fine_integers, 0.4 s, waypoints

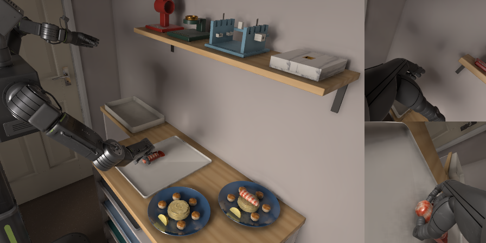R 551 -85 10, 36 -1 -93, 3 100 0, 19, tips 14 17 90, 14 60 91, 5 38 54, -8 36 48, -18 35 44. L 467 182 605, 76 -54 -36, -54 -84 11, 81, tips 13 10 103, 18 -89 104, 3 -89 105, -11 -90 102, -24 -88 86. Base. Camera -47 -1069 903, 57 66 -49, 76 -64 3
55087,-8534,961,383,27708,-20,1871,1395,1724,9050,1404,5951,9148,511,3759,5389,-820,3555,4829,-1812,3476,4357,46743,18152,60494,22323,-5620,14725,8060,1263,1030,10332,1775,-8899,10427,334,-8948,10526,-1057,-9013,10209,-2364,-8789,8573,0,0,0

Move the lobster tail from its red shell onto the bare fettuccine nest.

54967,-9016,4390,740,27713,-105,375,1398,2009,8990,1492,5425,8976,510,3741,5258,-905,3621,4741,-1788,3470,4378,46779,18144,60485,22332,-5628,14723,8060,1263,1028,10332,1776,-8898,10428,334,-8947,10526,-1057,-9014,10208,-2364,-8789,8574,2,2,0
